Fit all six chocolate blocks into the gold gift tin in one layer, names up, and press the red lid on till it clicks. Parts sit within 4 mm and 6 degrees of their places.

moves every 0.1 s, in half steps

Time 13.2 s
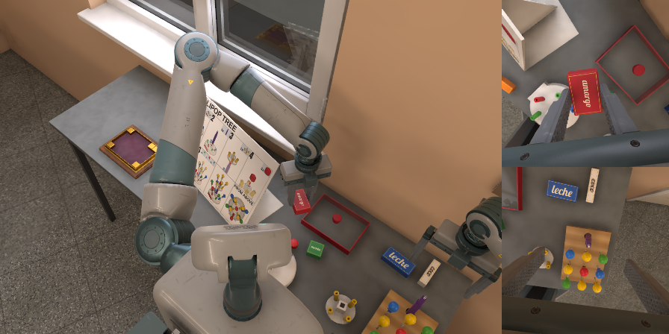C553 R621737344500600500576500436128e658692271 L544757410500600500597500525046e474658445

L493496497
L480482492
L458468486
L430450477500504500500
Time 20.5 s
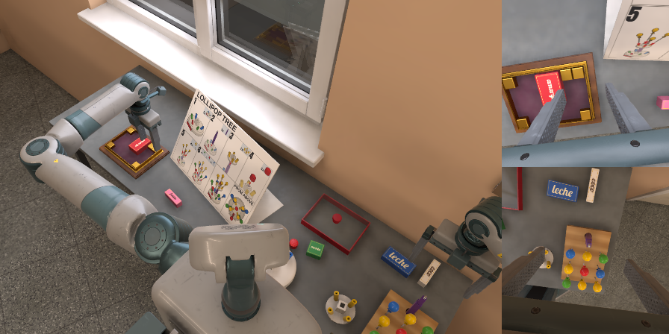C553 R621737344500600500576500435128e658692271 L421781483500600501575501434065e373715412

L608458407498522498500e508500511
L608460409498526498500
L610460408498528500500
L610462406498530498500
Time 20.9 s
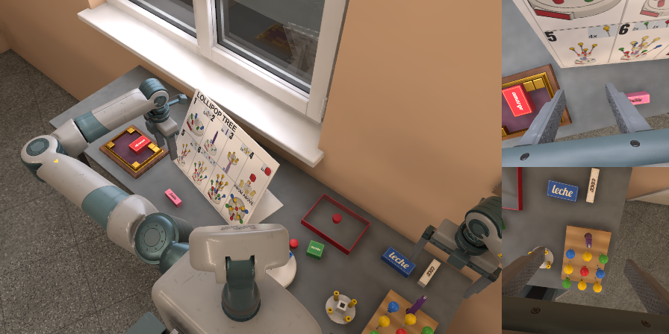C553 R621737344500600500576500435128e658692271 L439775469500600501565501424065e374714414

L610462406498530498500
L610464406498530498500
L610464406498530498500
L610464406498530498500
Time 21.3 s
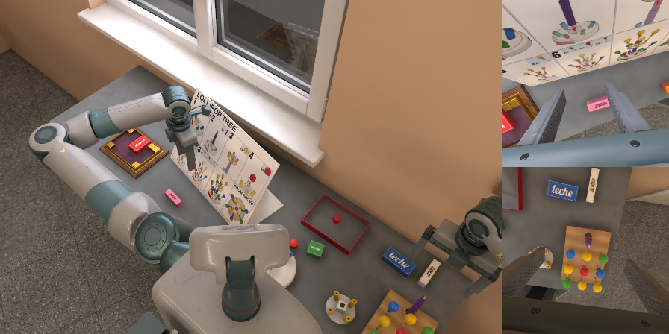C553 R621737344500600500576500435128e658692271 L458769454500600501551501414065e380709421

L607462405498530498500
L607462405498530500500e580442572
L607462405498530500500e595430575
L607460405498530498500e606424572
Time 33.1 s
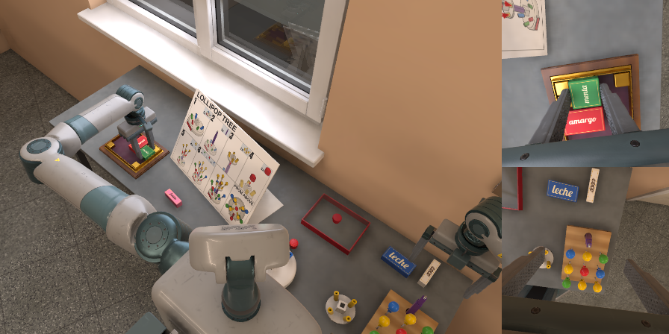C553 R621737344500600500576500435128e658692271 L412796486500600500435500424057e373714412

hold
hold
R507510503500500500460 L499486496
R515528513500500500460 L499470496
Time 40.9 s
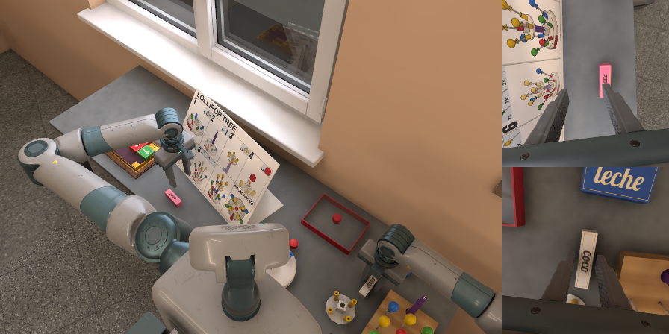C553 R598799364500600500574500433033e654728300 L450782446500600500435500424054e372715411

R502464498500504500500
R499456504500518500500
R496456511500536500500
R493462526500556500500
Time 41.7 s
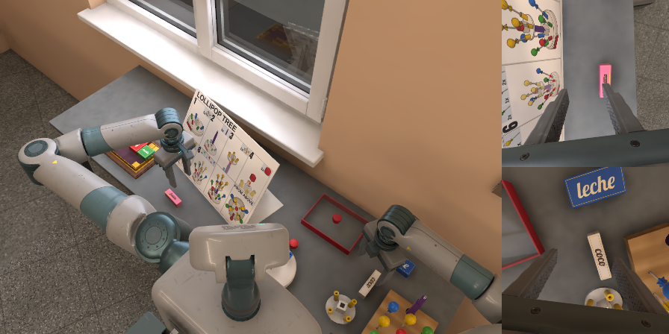C553 R596788372500600500532500405095e652724308 L450782446500600500435500424054e372715411

R518498517502578500524
R524504489502578500500
R522504465500578502500
R507490452500578502500
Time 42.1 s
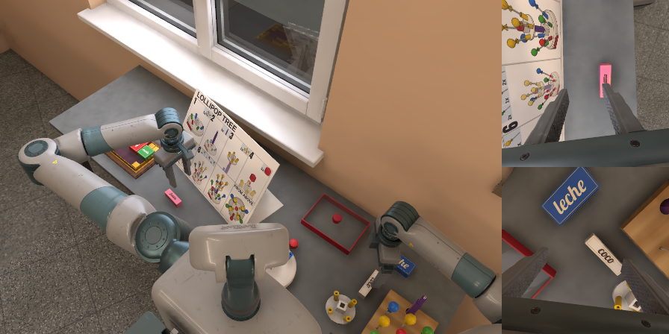C553 R600788373500600500486500401119e652725306 L450782446500600500435500424054e372715411

R494480450500576500500
R483488458500572500500
R483506467500564500500
R487520478500550500500
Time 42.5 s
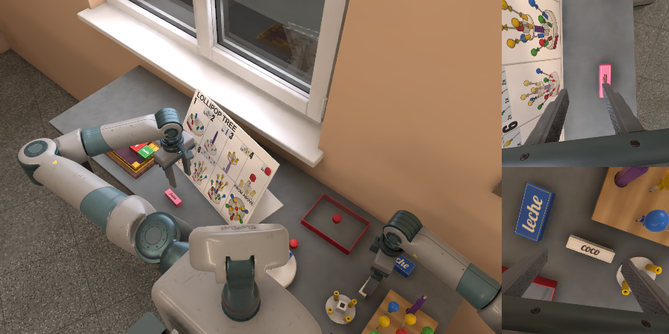C553 R598787366500600500446500416119e654726301 L450782446500600500435500424054e372715411

R495524487500538500500
R499518494500522500500
hold
hold
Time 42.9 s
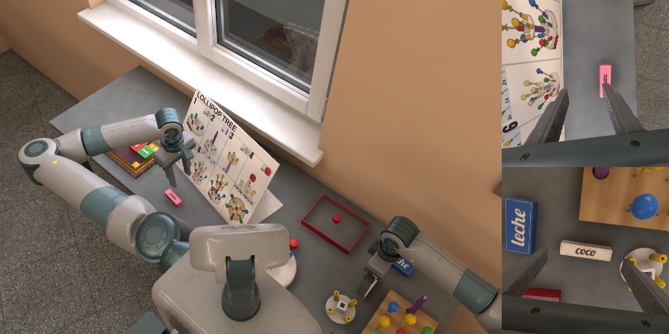C553 R597790364500600500433500426119e653729300 L450782446500600500435500424054e372715411

hold
R499520496
R499538496
R499548496
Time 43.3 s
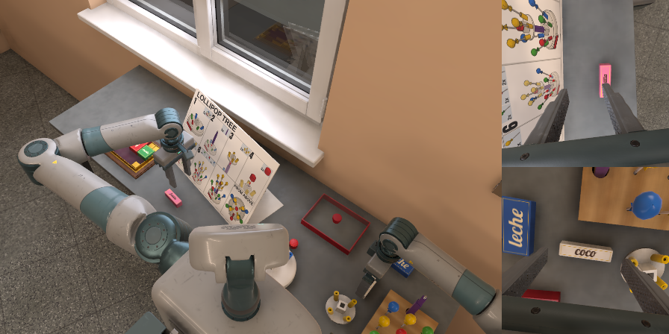C553 R597793364500600500433500426119e653731300 L450782446500600500435500424054e372715411

R499540496
R500528498500500500500
R500518498
hold
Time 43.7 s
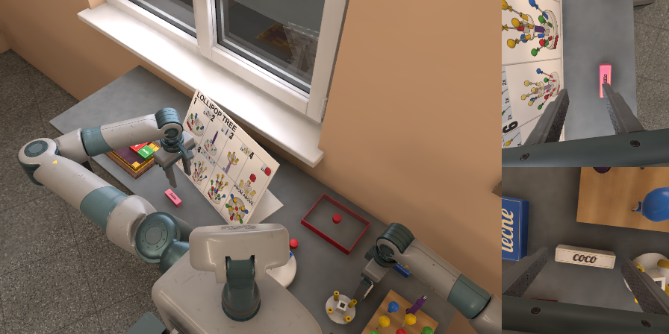C553 R597799364500600500433500426119e652734299 L450782446500600500435500424054e372715411

hold
R500500498
R500500498500500500461
hold
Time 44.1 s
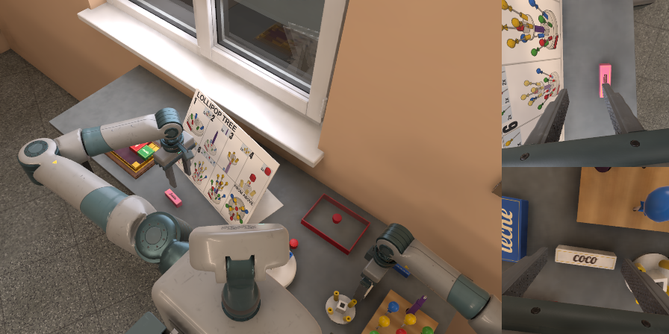C553 R597799364500600500433500426116e652735299 L450782446500600500435500424054e372715411

hold
hold
hold
hold
R500480498 L502474498500500500540
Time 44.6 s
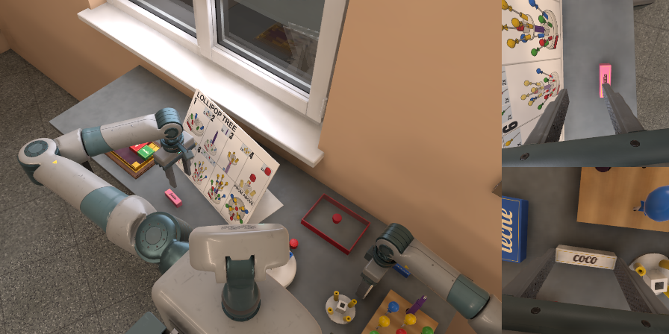C553 R597799364500600500433500426093e652735300 L450782446500600500435500424056e372715411

R501462496 L505446495500500500540
R503438493e509458504 L514410491500500500540
R504422489 L525390485500500500524
R508406478 L543380479
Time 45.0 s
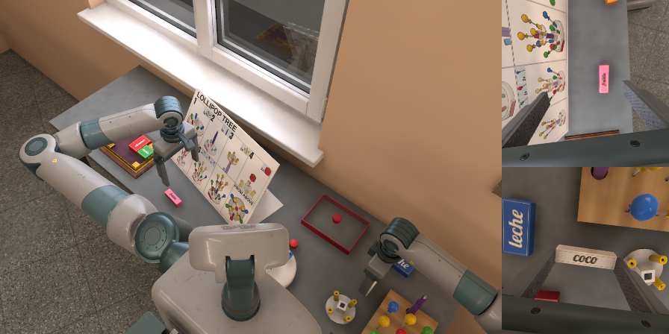C553 R597789363500600500433500426093e653729300 L453767445500600500435500424118e374713413

R514394469 L558382472
R520388457 L574388465
R522388449 L587396458
R525392442 L597408454
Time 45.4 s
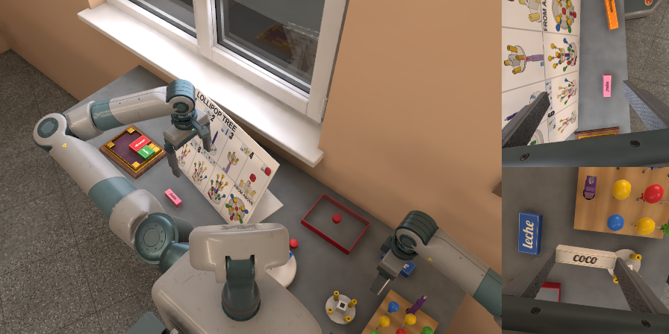C553 R601771357500600500433500426093e656718295 L465749440500600500435500424118e382705424

R526394438 L605416452500498500500e595410577
R527396433e513428434 L608426450500490500500
R531398431e509414423 L612432449500480500500
R532402426e505416413 L616442446498466500500
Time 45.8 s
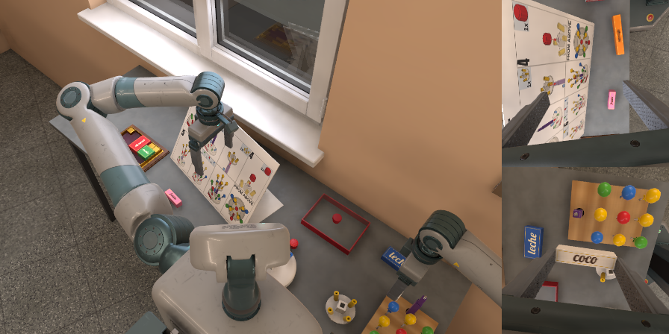C553 R606753346500600500433500426093e659706284 L484737432499600501440500420118e399689437

R532404424e501432412 L620448447498456500500
R530418427e497450415 L625454450500450498500
R529430431e496470421 L627458454500448498500
R525450440e495480434 L630468457500448498500
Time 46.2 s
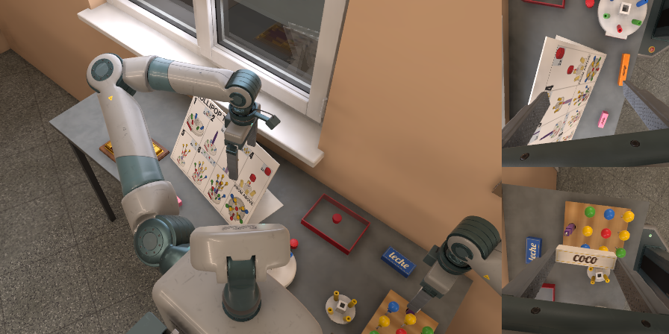C553 R611740334500600500433500426093e659696269 L505729424499600501466500406118e421673445

R519466451 L633478461500446498500
R512480469 L634490469500446498500
L636502475500446498500e641450502
L635520483500448498500e638462499
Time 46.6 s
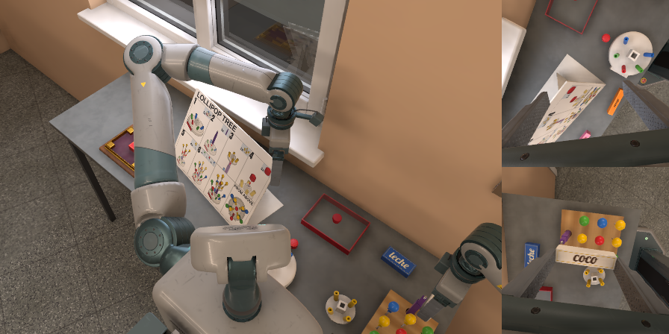C553 R613737329500600500433500426093e658694262 L525727420499600500493500400118e445661447

L633532490502448498500
R498498498 L630540488502448498500
L629542482501448496500
L629542474501448496500
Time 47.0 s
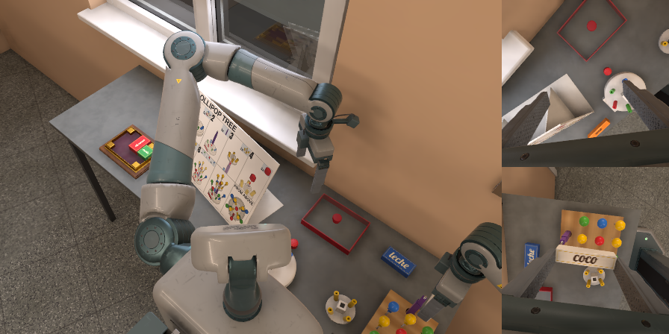C553 R614737329500600500433500426093e658694262 L550734417499600500527500404118e469657446

L628540466501448496500e635498473
L626538458500446498500e635496463
L625534450500446498500
L622532445502446498500
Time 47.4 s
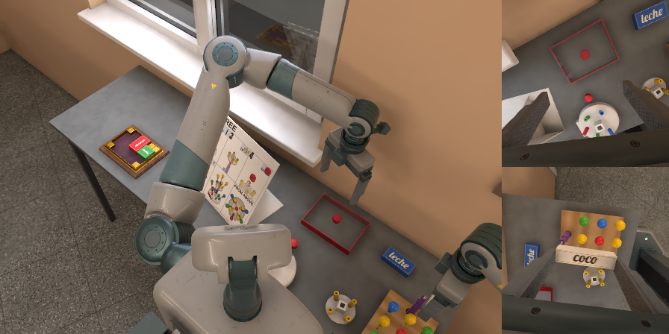C553 R614737329500600500433500426093e658694262 L570740411498600500552501415118e492656440

L621530441502450498500
L618528437502462498500e623514441
L616528436499476496500e620520437
L613534434
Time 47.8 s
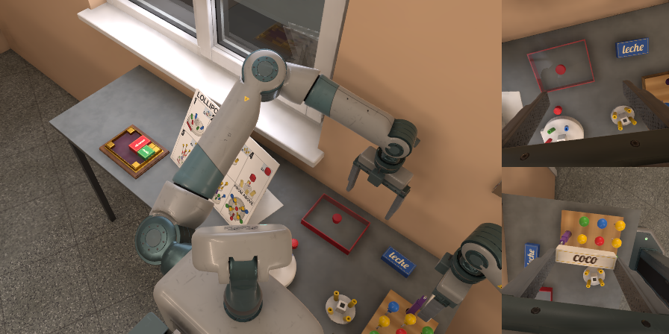C553 R614737329500600500433500426093e658694262 L593745399499600500572501431118e514658430

L611542435
L605556436
L600570439e603562434
L587586448
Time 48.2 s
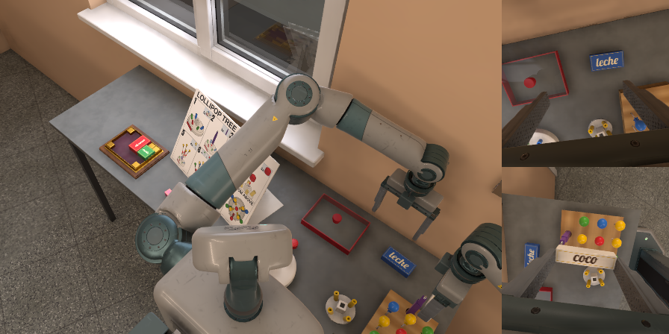C553 R614737329500600500433500426093e658694262 L609753390499600499573500431118e532666420

L577600456
L562614465
L548622474e560590461
L531620483
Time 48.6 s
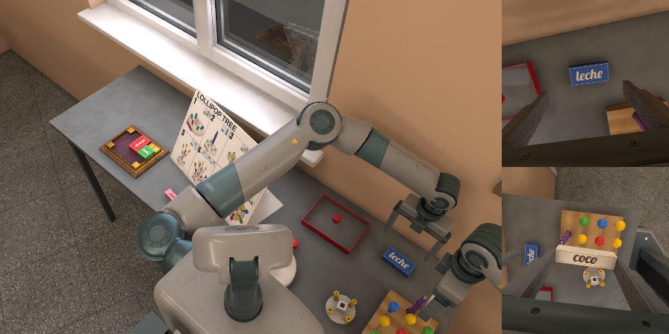C553 R614737329500600500433500426093e658694262 L622774382499600499573500431118e545679411

L518608490
L507588496
L502568500
L498540500
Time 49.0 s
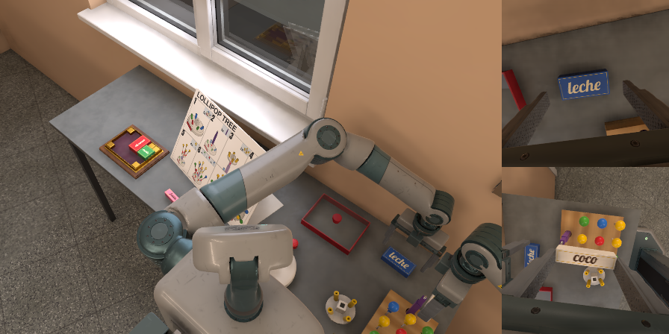C553 R614737329500600500433500426093e658694262 L624788381500600500572500431118e549690409

hold
hold
hold
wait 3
R494498501 L496498503
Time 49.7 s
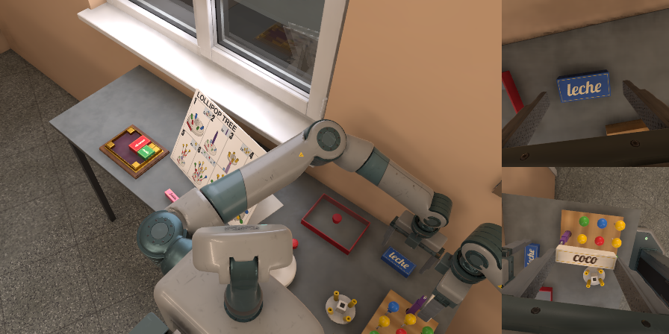C553 R614737329500600500433500426093e658694262 L624791381500600500572500431118e549692409

hold
R494496501
L496498501
hold
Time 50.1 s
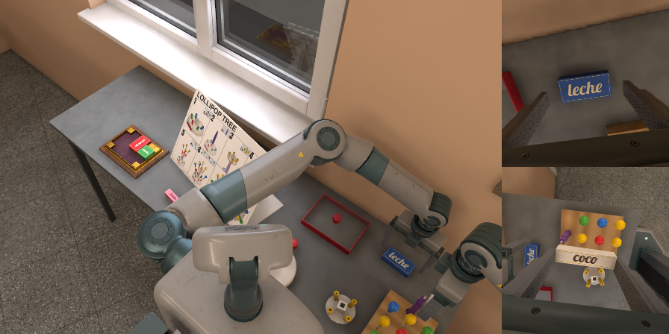C553 R613737329500600500433500426093e658694263 L624791382500600500572500431118e549692410

hold
L496518499502500500500
L494536499e510520490
L494544499e512528489
